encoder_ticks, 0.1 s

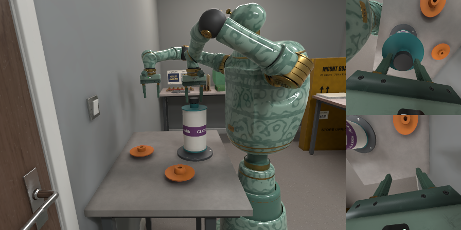R joints 121 52 -116 94 -106 101 -71, 494 -312 289, 0 1 -100, 98 -21 0, 66. L joints 129 -8 -106 101 144 -78 23, 301 -103 291, 0 0 -100, 99 -11 0, 58. Torso joints 378. Base. Camera 580 888 504, -16 -95 -27, -98 18 -4
3422,2635,734,3123,845,3197,1244,66,3519,1952,839,3193,3689,1163,2307,58,378,0,0,2048

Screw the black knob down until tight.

3421,2634,734,3121,845,3196,1244,66,3557,1941,808,3193,3718,1206,2577,58,379,0,0,2048
